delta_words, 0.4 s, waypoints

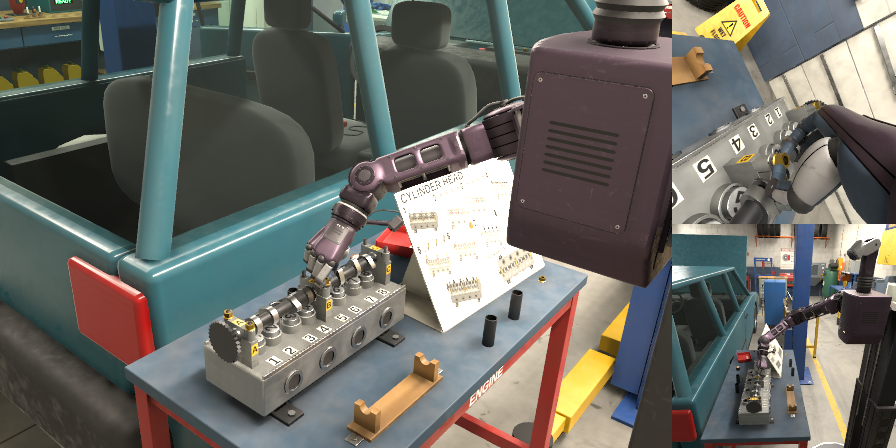R -14 585 1027, -28 95 10, -43 -3 -90, 4, tips 15 26 91, 16 48 91, 6 37 56, -9 35 49, -18 34 45. Base. Camera 1559, 1 41 91, 100 -2 0

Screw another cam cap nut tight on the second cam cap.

R down 1 away 2 cw 15 close 4t501503499i501497498m500500501r500500500l500500500 B500500500
